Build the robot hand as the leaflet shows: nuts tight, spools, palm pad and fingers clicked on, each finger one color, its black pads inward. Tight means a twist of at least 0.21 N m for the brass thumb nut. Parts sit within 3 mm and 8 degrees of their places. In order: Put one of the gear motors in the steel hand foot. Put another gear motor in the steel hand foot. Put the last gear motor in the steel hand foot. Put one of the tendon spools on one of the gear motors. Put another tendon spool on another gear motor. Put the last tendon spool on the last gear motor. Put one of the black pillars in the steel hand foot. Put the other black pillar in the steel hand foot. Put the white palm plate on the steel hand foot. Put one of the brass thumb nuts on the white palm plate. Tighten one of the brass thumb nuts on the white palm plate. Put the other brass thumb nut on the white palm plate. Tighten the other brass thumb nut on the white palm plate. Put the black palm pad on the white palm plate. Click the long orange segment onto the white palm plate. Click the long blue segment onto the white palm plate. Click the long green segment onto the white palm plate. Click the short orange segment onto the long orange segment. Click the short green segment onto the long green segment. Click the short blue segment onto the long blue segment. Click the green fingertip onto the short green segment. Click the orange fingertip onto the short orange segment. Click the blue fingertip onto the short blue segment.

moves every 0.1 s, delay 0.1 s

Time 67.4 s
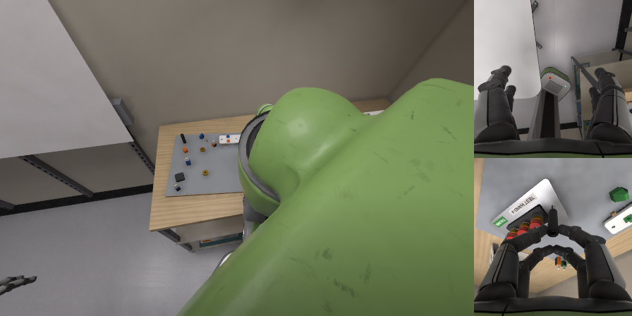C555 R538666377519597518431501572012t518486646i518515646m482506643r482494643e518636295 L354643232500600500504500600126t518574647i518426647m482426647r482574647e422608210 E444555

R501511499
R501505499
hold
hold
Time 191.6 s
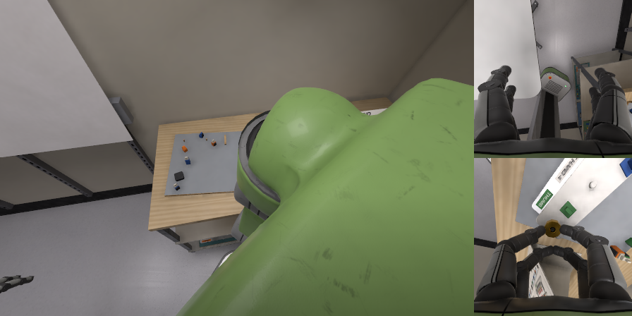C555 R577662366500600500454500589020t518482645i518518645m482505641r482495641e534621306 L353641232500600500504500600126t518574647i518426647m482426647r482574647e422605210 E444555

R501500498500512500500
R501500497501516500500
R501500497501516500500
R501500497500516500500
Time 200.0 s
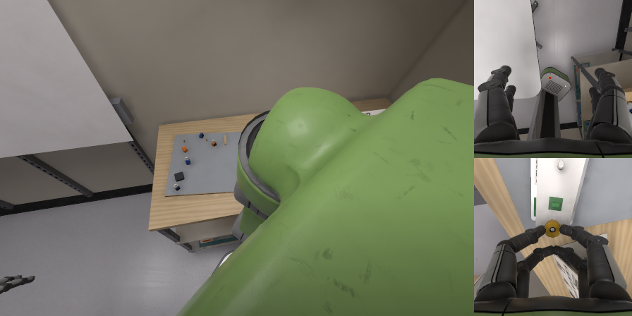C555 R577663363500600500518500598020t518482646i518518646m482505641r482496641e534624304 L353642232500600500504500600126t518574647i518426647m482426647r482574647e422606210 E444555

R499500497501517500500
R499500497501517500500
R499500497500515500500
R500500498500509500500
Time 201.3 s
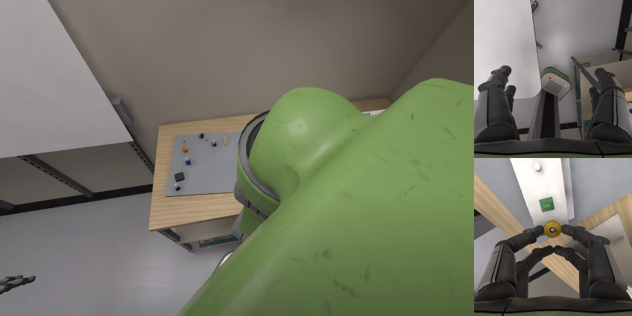C555 R577664362500600500546500589025t518479646i518521646m482508642r482493641e534626303 L353642232500600500504500600126t518574647i518426647m482426647r482574647e422606210 E444555

Rt500495500i500505500m500511503r500488503
Rt500497500i500503500m500512504r500487504
Rt500500501m500510503r500489503
Rm500506502r500493502
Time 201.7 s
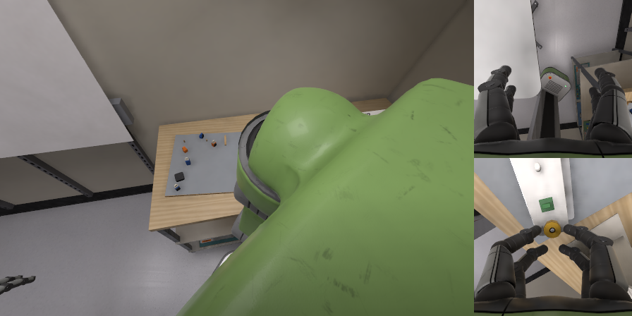C555 R577664362500600500545500589034t518475646i518524646m482520645r482480645e534626303 L353642232500600500504500600126t518574647i518426647m482426647r482574647e422606210 E444555

Rt500501500m500504501
R500499499r500498501
R500496499
R501492500500498500500
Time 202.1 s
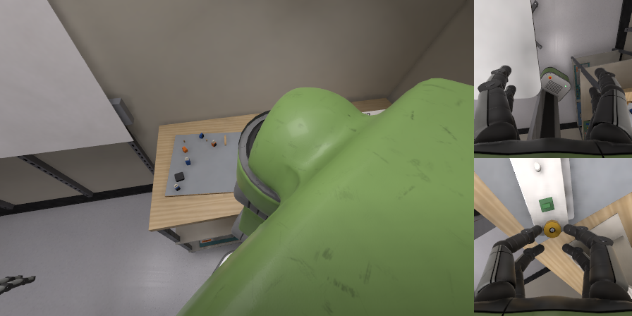C555 R577663362500600500546499589033t518476646i518525646m482524646r482476646e534625303 L353642232500600500504500600126t518574647i518426647m482426647r482574647e422606210 E444555

R502491501500483500500
R502491503500467500500
R501495505500459500500
R501499506500460500500
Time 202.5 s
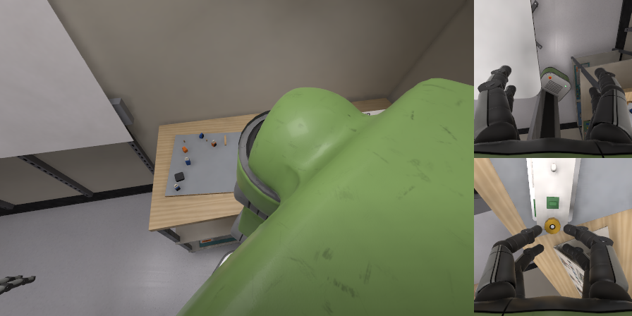C555 R578660364500600500507500600033t518476646i518525646m482524646r482476647e534622305 L353642232500600500504500600126t518574647i518426647m482426647r482574647e422606210 E444555

R501503503500475500500
R500507500
Re498489497
hold
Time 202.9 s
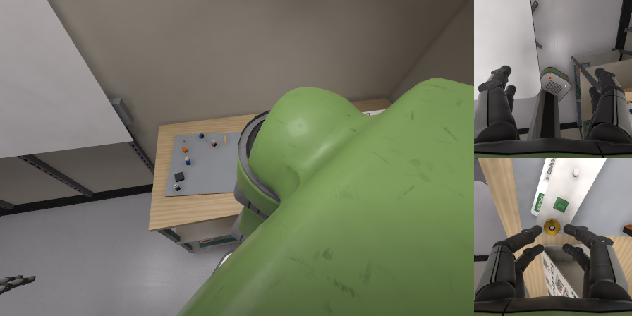C555 R577662365500600500484500599033t518476646i518525646m482524646r482476647e534622305 L353642232500600500504500600126t518574647i518426647m482426647r482574647e422606210 E444555

hold
hold
R501503499t500505500i500495500m500495500r500506500
R501505499t500511500i500489500m500489500r500511500
R501504499t500511500i500488500m500489500r500511500
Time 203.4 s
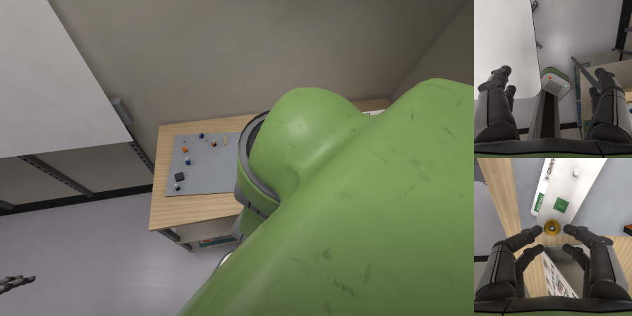C555 R578663365500600500485500599027t518479646i518522646m482522646r482479647e534622305 L353642232500600500504500600126t518574647i518426647m482426647r482574647e422606210 E444555

R500501499t500502498i500496498m500497498r500504498
Rt500514493i500480490m500483491r500517491
Rt500525486i500464478m500470481r500531480
R500500499500500501500t500530483i500458473m500467478r500533477
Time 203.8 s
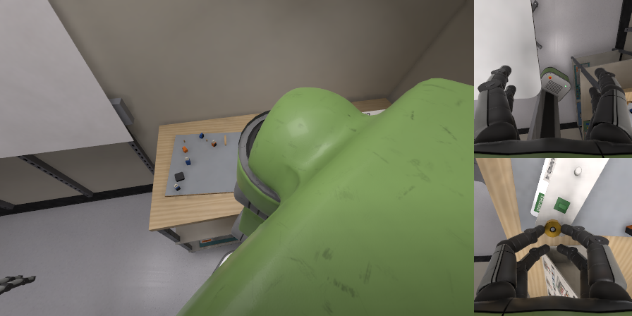C555 R578663365500600500485500599021t518481646i518519646m482507641r482494642e534623305 L353642232500600500504500600126t518574647i518426647m482426647r482574647e422606210 E444555

R500500499i500460475m500474483r500526482
Rt501532483i500457473m500472482r500528481
hold
hold
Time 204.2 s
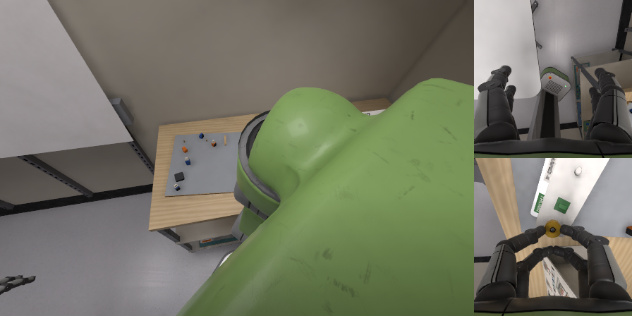C555 R577664365500600500485500599020t518482645i518518645m482505640r482495640e534623305 L353642232500600500504500600126t518574647i518426647m482426647r482574647e422606210 E444555

R500499499500501500500
R500499499500505500500
R500499498500509500500
R500499498500511500500
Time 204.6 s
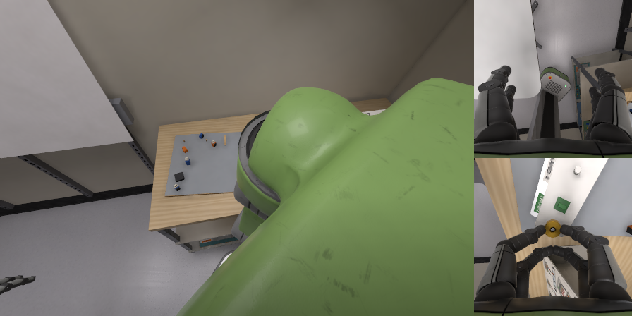C555 R578664365500600500489500599020t519482645i518518645m482505641r482495641e534623305 L353642232500600500504500600126t518574647i518426647m482426647r482574647e422606210 E444555

R500500498500511500500
R500499498500507500500
hold
hold
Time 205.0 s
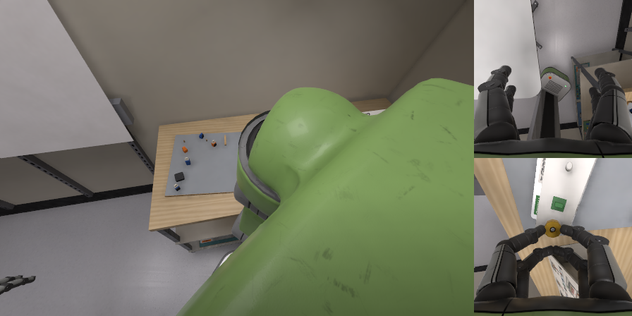C555 R578664364500600500501500600020t519482645i518518645m482505641r482495641e534623305 L353642232500600500504500600126t518574647i518426647m482426647r482574647e422606210 E444555

R500499498501507500500
R500499497501514500500
R500499497500517500500
R499499497500517500500e499499499
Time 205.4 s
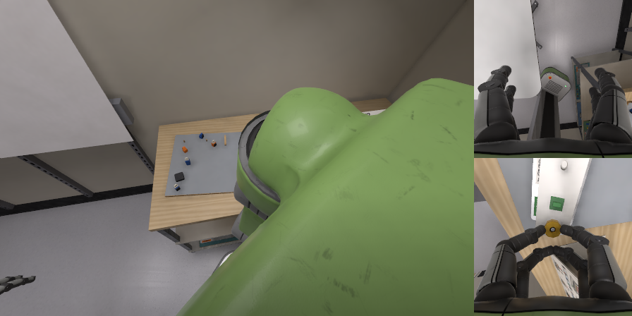C555 R578664363500600500514500599020t519482645i518518645m482505641r482495641e534624304 L353642232500600500504500600126t518574647i518426647m482426647r482574647e422606210 E444555

R499499497500517500500
R499500497500516500500
R500499498500510500500
hold
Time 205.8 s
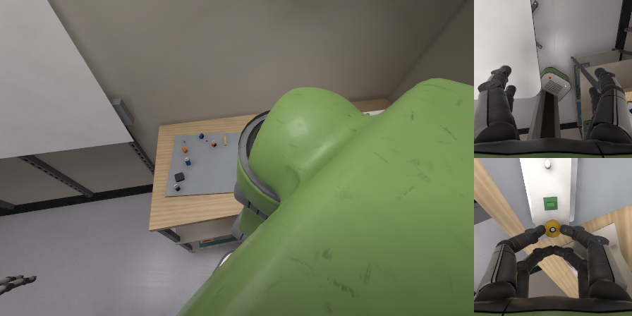C555 R577664362500600500536500593020t519482645i518518645m482505641r482495641e534625304 L353643232500600500504500600126t518574647i518426647m482426647r482574647e422607210 E444555

hold
R500499499500507500500
R499499498501514500500
R499499497501517500500
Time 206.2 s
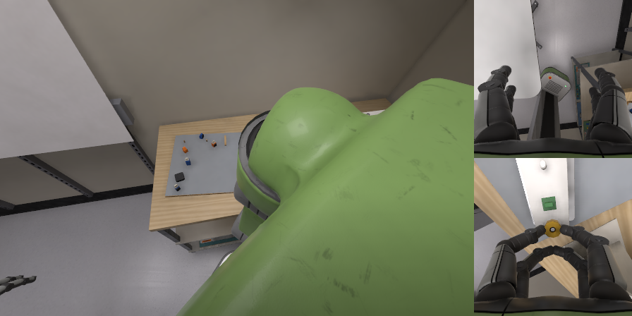C555 R577664362500600500541500591020t519482645i518518645m482505641r482495641e534625304 L353643232500600500504500600126t518574647i518426647m482426647r482574647e422607210 E444555

R499499498500517500500
R499499498500517500500
R499499498500515500500
R499499499500510500500
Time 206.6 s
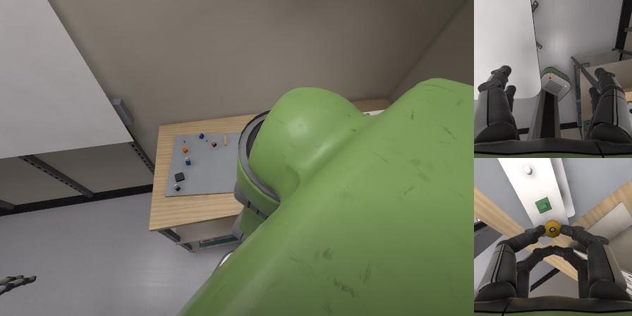C555 R577664361500600500561500579020t519482645i518518645m482505641r482495641e533627303 L353643232500600500504500600126t518574647i518426647m482426647r482574647e422607210 E444555

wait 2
Rt500524489i501465482m500478487r500522487
Rt500509497i500487496m500492496r500508496
Rt500499500i500500501m500501500r500499500
Rt500499500i500501500
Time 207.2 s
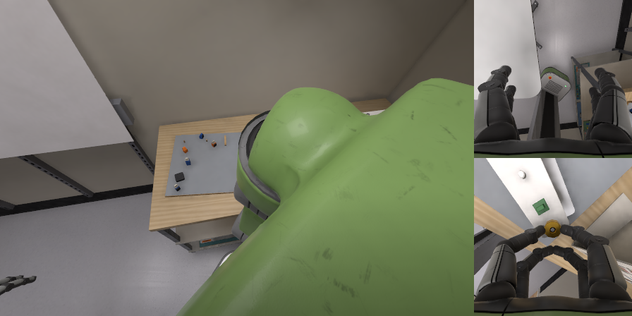C555 R576664361500600500568500573024t518480646i518520646m482507641r482493642e533627303 L353643232500600500504500600126t518574647i518426647m482426647r482574647e422607210 E444555

Rt500499500i500501500m500501500r500499500
Rt500499500i500502500m500501500r500499500
R501500499t500497499i500503499m500503500r500498500
Rm500502500
Ri500501499m500503500r500497500
Rt500500501i500501501m500509503r500490503
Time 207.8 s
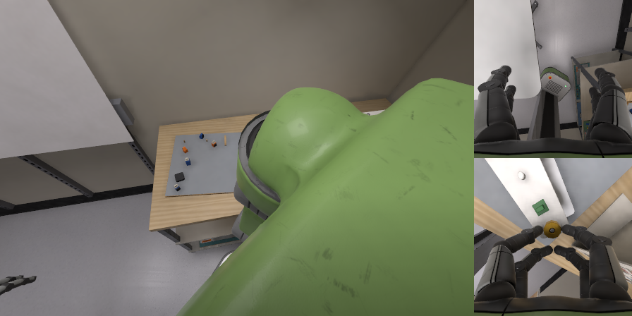C555 R576664361500600500568500573030t518477645i518523645m482509641r482491642e533627303 L353643232500600500504500600126t518574647i518426647m482426647r482574647e422607210 E444555

Rt500500501i500501501m500512504r500488504
Ri500501501m500511504r500489504
R500499499m500507502r500493502
R500496499t500499500m500504501r500496501
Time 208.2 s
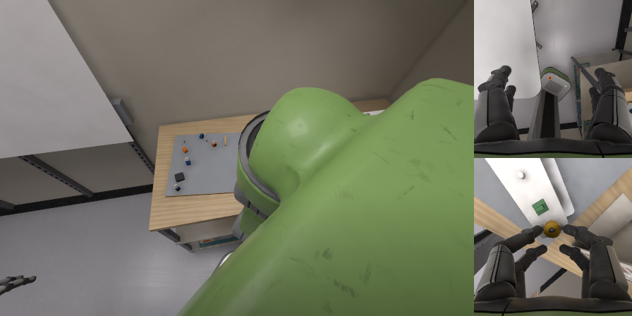C555 R576664361500600500568500573031t518476646i518524646m482521646r482479646e533627303 L353643232500600500504500600126t518574647i518426647m482426647r482574647e422607210 E444555

R501492499500496500500
R503490502500477500500
R504492504500455500500r500499500
R503495506500445500500
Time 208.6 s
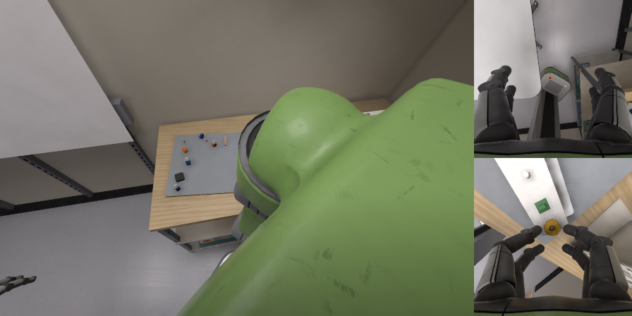C555 R577661362500600500549500587032t518476646i518524646m482523646r482477646e534623304 L353643232500600500504500600126t518574647i518426647m482426647r482574647e422607210 E444555

R502498508500443500500
R500499508500442500500m500501500
R499500507500446500500
R499503504500467500500
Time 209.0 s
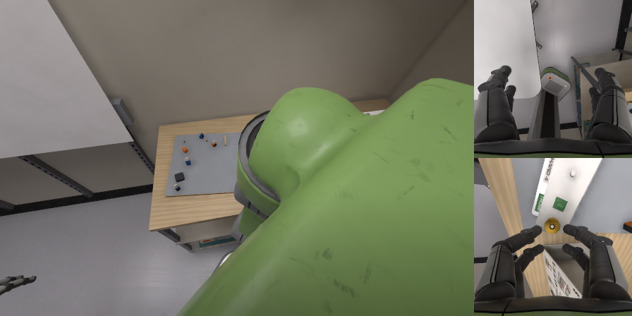C555 R577661366500600500467500594032t518475646i518524646m482524646r482476646e534619306 L353643232500600500504500600126t518574647i518426647m482426647r482574647e422607210 E444555

R500506501501488500500
R500505498
R500502498
Re499487498
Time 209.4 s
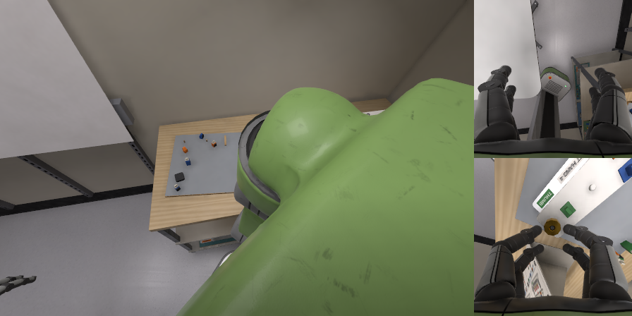C555 R577663366500600500449500586032t518475646i518524646m482524646r482476646e534620305 L353643232500600500504500600126t518574647i518426647m482426647r482574647e422607210 E444555

Re499487499
R500499499
Rt500501500i500498500m500498500r500502500e500490499
R500501499t500507500i500492500m500493500r500507500e499492499
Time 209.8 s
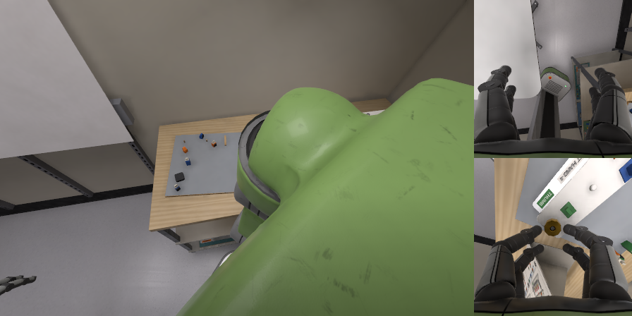C555 R577663366500600500449500586032t518476646i518524646m482524646r482476646e534619305 L353643232500600500504500600126t518574647i518426647m482426647r482574647e422607210 E444555

R500504499500500501500t500511500i500488500m500489500r500511500
Rt500511500m500489500r500510500
R500502499t500510496i500485494m500487495r500513495
Rt500521489i500468482m500474485r500526485
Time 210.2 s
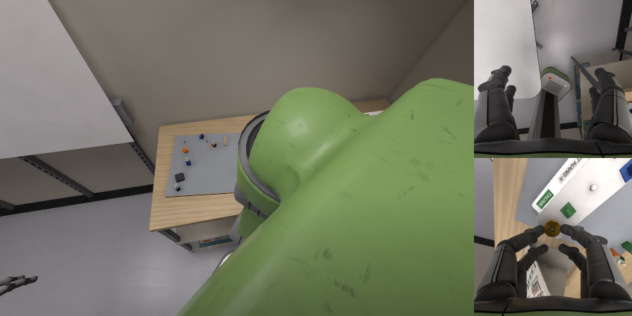C555 R577664367499600500449499586022t518481648i518519648m482513646r482486646e534618305 L353644232500600500504500600126t518574647i518426647m482426647r482574647e423607210 E444555

Rt501530482i500456470m500466475r500534475
Ri500458472m500473481r500527481
Rt500533482i500456472m500471481r500529481
R500500499500500500500
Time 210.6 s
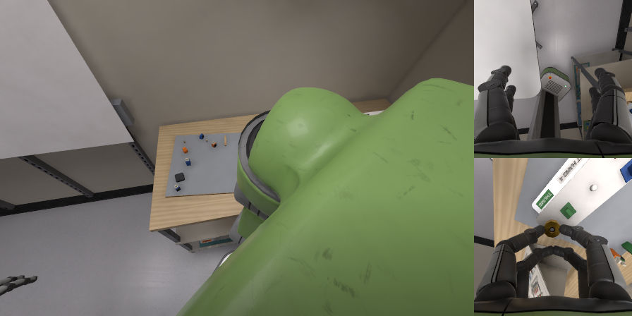C555 R577665367499600500449500586020t518481646i518517646m482505641r482495641e534618305 L353644232500600500504500600126t518574647i518426647m482426647r482574647e422607210 E444555

hold
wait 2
R501500498500505500500
R501500498500509500500
R501500498500511500500
